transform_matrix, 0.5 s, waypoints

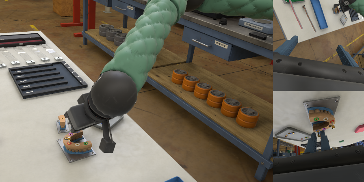R 923 -534 850, -3 -66 -75, 100 -4 -1, 13. L 799 33 1055, 26 -69 -68, -65 -64 40, 110. Camera 1231 -39 1255, -63 -63 -45, -74 67 9
right matrix: 0.027 0.999 -0.035 0.923 0.753 -0.043 -0.657 -0.534 -0.658 -0.009 -0.753 0.850; gripper: 0.013
left matrix: 0.712 -0.650 0.265 0.799 -0.333 -0.645 -0.688 0.033 0.618 0.402 -0.675 1.055; gripper: 0.110

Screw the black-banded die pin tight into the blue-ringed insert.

right matrix: -0.555 0.814 0.173 0.920 0.770 0.581 -0.262 -0.541 -0.314 -0.013 -0.949 0.852
left matrix: 0.712 -0.650 0.265 0.799 -0.332 -0.644 -0.689 0.033 0.619 0.402 -0.675 1.055
